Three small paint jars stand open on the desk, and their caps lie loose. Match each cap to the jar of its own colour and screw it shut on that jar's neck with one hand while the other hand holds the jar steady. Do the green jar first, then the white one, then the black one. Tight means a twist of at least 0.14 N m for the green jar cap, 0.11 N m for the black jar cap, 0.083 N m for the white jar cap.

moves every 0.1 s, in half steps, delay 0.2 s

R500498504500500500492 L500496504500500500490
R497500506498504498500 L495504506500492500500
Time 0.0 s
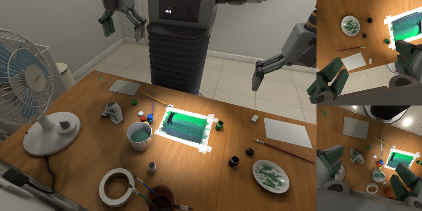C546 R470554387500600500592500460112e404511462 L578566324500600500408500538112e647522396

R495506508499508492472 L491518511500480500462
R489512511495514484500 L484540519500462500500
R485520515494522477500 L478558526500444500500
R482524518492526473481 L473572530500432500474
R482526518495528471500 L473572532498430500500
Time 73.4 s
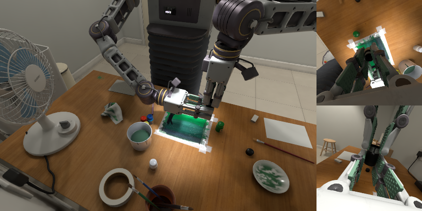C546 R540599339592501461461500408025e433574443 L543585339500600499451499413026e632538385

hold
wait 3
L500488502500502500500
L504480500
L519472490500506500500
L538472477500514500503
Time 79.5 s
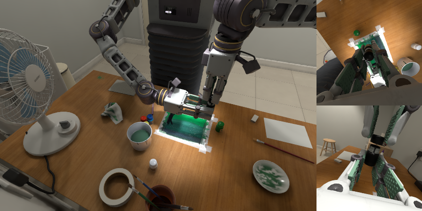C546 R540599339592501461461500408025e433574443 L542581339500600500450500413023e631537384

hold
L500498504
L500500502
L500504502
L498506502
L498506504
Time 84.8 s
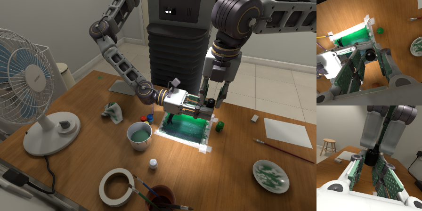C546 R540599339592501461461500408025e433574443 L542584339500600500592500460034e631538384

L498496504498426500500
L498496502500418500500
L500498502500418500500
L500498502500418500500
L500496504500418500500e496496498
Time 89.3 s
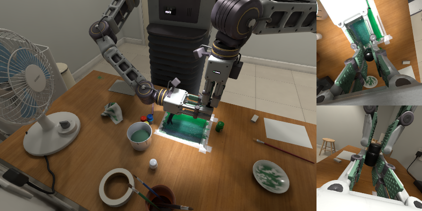C546 R539599339592501461461499408025e433574443 L542584339501600500549499587022e631538384

hold
R500496502502498500510
R500496502502498500505
hold
R500498504
R500498504500500500521 L506496501
L514496495
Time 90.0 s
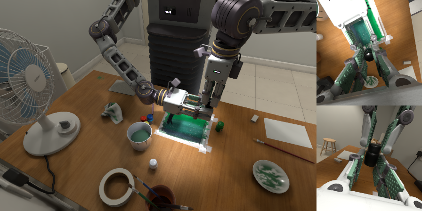C546 R540599339592501461461500408031e433573443 L542584339500600500550500587022e631539384

R500496504500500500527 L529500487e510494505
L547504472
L556512453
L552528434
L542544417
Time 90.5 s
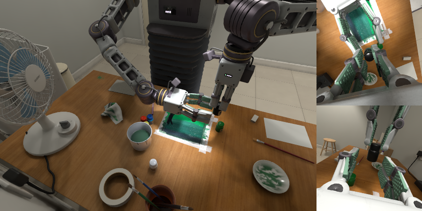C546 R540599339592502461461500408058e433573443 L553587331500600500550500587022e636538387

L531556406
R498496502 L526568410
L519576425e461520482
L513580447
L507572470496500502500
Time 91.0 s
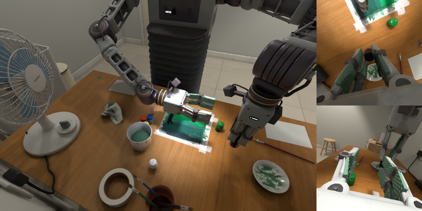C546 R540599338592502461461500408058e433573443 L561605308500600501550499587022e629543383

L501558490
L498540498
L498522502
L498510504
L498502504
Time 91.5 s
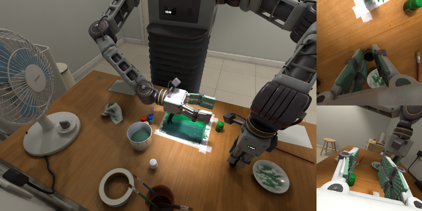C546 R540599339592501461461500408058e433573443 L561617305499600500550501587022e626548383

hold
hold
R497494506500500500503
R497488510500500500506 L500498504500500500510
R495482516 L500494504
R492476521500500500511 L500486504498500500521
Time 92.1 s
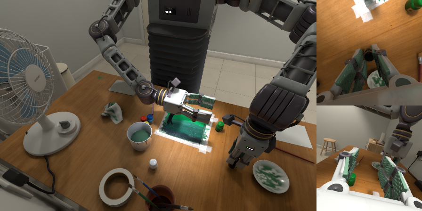C546 R540599339592502461461500408058e432573443 L561617305499600500550501587022e626548383

R489472527 L500466504
R489470529500500498512 L499442506500500500514
R489470529 L501420516
R489470527498500500504 L504410526500500500521e518468506
R490470525 L507408537
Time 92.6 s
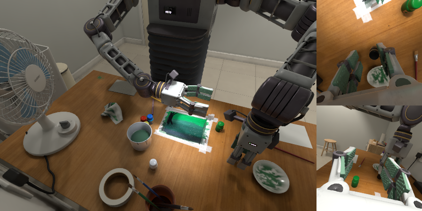C546 R537592345592501461461501408074e424571447 L561607306499600499550501587055e628545383

R492472523 L506416543500500498517
R492480517 L505436535
R495486512 L504458522502500500500
R497492508 L501480512
R498496504500500500503
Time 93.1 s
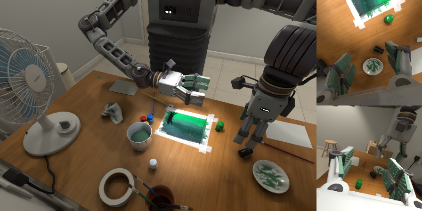C546 R535587350592501461461500408078e419568449 L563589315499600498550502587080e635539386

R500496502500500500503 L500496504
hold
R500496504
hold
hold
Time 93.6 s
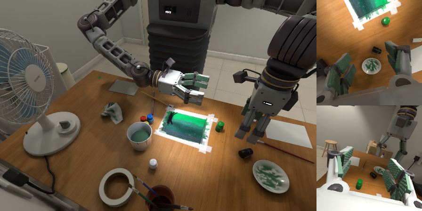C546 R535587350592501461461500408081e419568449 L563588315499600499550501587080e635539386

hold
R489496509 L504500502499494506497
R476494518 L510506505501488512492
R457492532 L520512506502478522500
R440492545 L526518506503468532493
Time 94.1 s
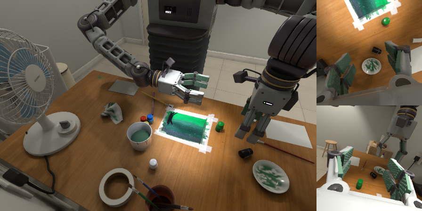C546 R534587351592501461461500408081e417568451 L564589315497600499547502588074e637539388

R425492553e443486555 L532522505504462541500
R416490559e440480563 L533526507504460545492
R412490560500498498500e444482569 L536524505504458545500
R414490560e449484572 L534524505504458545492
R421492557e456484568 L536526505504458547500
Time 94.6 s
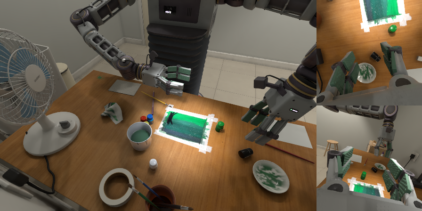C546 R516585364592502460460500408081e402564467 L571596316466594497516510598057e653542401

R431492550 L536526505504458547494
R451494536 L534528503504460543500
R468494521 L528530503505466537496
R483496511 L518538502504474526500
L506540499501484516500
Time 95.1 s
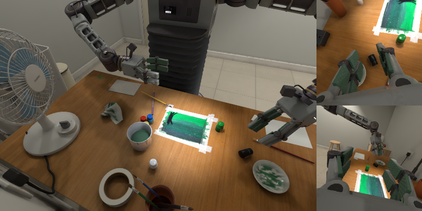C546 R499584376592501461461500408081e393561482 L580603317436574481476504597042e665541416

L498532500499492508500
L496522502
R500498504 L496508502
hold
L500496502500500500500
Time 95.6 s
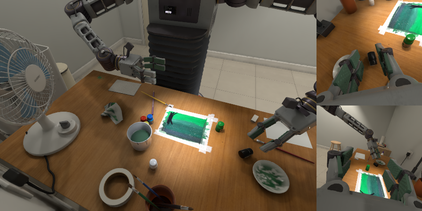C546 R497583376592501461461500408081e393561482 L581612316430567475466500594040e665542416

hold
hold
L496512502
L494528501500500500497
L492540501
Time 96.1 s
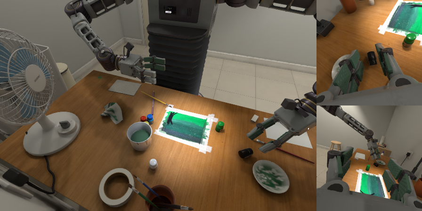C546 R497584376592501461461500408081e393561482 L581613316430567475466500594040e665542416

L490540501
L494530501
L498514502
L498504502
hold
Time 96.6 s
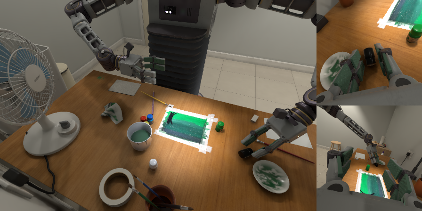C546 R497584376592501461461500408081e393561482 L579622315430567475466500594037e663545413

hold
L500496502500500500463
hold
hold
hold
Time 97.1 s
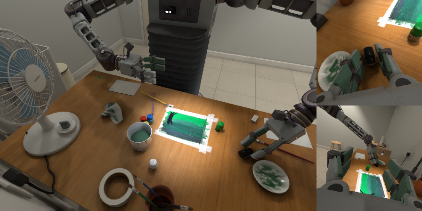C546 R497584376592501461461500408081e393561482 L579623315430567475466500594029e663546413

hold
hold
L500486504
L500474504
L498460502498500498500
L494452501499504492500
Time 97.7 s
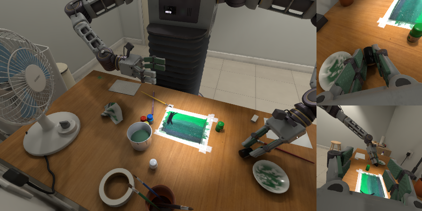C546 R497584376592501461461500408081e393561482 L579620316430567475466500594025e663545414

L488454499502506482500
L482464496503510470500
L476478494502512458500e468500455
L475490492502514452500
L473496491503514444500
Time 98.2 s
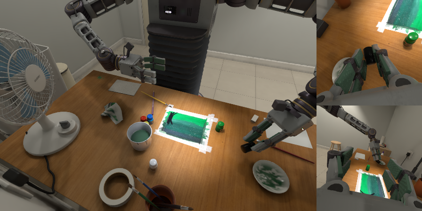C546 R497584376592501461461500408081e393561482 L576612315447582481474506596025e661543410

L471498491503514440500
L469496491501516440500
L469494491501518440500
L469496491503518440500
L469496491503516440500e392492430
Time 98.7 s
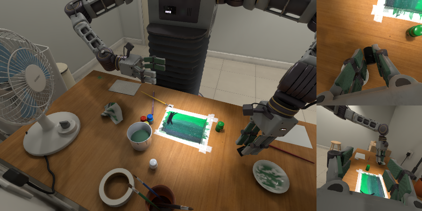C546 R497584376592501461461500408081e393561482 L568612311493599488493512599025e644545393

L469496491501516440500
L469494491502518438500
L468494493504518438500
L470494493503516440500
L474502494503514448500
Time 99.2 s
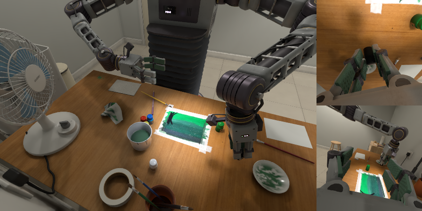C546 R497584376592501461461500408081e393561482 L561611308544589488513506599025e616543378

L478512496502512460500
L486524499500510474500
L494530501499506486500
L500528502
L500520502
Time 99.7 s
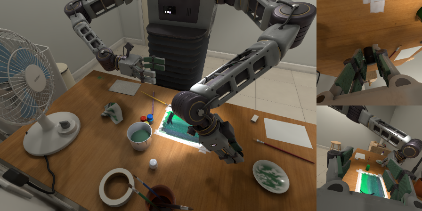C546 R497584377592501461461500408081e393561483 L557616307565574485522500598025e597546375

hold
L500502502
hold
hold
hold
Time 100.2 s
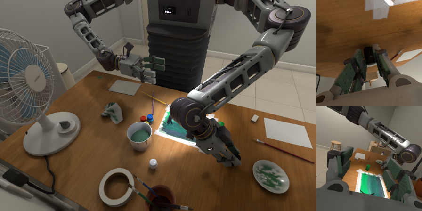C546 R497584376592501461461500408081e393561483 L556619307565574485522500598025e596547375

hold
hold
L504496502
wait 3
L502498502
L500502502
L500504502
L500506504
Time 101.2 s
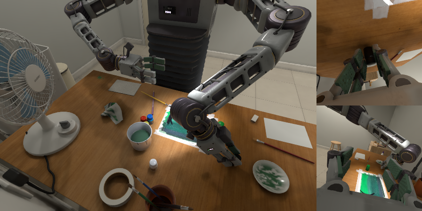C546 R497584376592501461461500408081e393561483 L557619307565574485522500598025e596548375

L502506504
L502506502
L500504502
L500506502
L502496502
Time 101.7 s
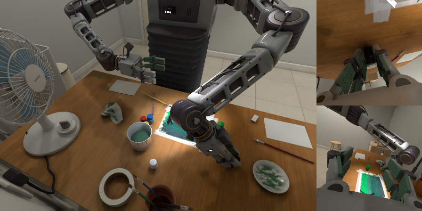C546 R497584377592501461461500408081e393561483 L557622307565574485522500598025e595549375

L502496502
hold
hold
hold
hold
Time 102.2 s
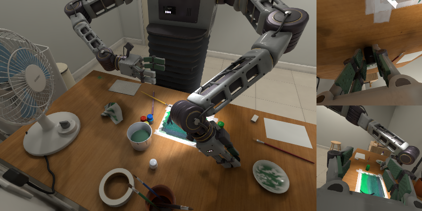C546 R497584377592501461461500408081e393561483 L557622307565574485522500598025e595549375

L500496502500500500519
hold
hold
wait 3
L500488502
L496478504
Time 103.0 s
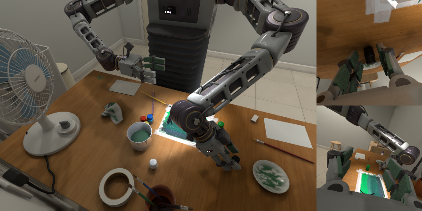C546 R497584376592501461461500408081e393561483 L557621307565574485522500598044e595549375

L491460505
L491444507500500500504
L493432511501500508500
L496432518504500518510
L503434528509498531500
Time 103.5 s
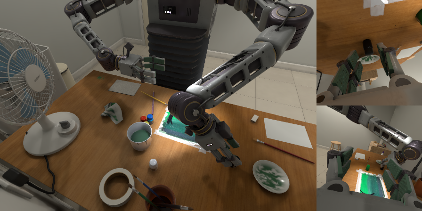C546 R497584376592501461461500408081e393561483 L554609308562577485523501597050e598544375

L511440539512498543512
L514440543513498553500e600480523
L516440548515500558512
L516446546513500553500
L514452541514498549505
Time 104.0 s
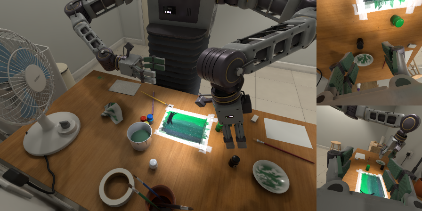C546 R497584377592501461461500408081e393561483 L557595317529595493522500597076e622539380

L509464531511498537500
L504476518508500523500
L501488510505500512500
L499494506
hold
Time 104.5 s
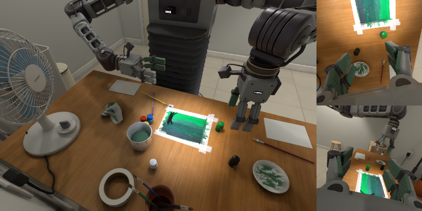C546 R497584376592501461461500408081e393561482 L559587324500600500522500598080e637539387

hold
hold
hold
hold
hold
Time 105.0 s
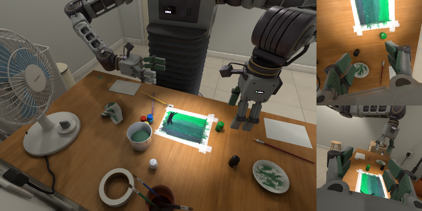C546 R497584376592501461461500408081e393561482 L559587324500600500522500598080e637539387

hold
hold
hold
hold
hold
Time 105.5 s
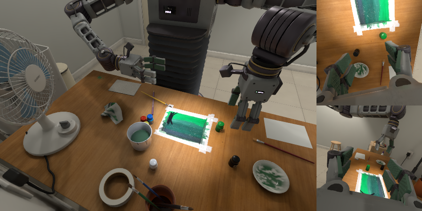C546 R497584376592501461461500408081e393561482 L559587324500600500522500598080e637539387

done
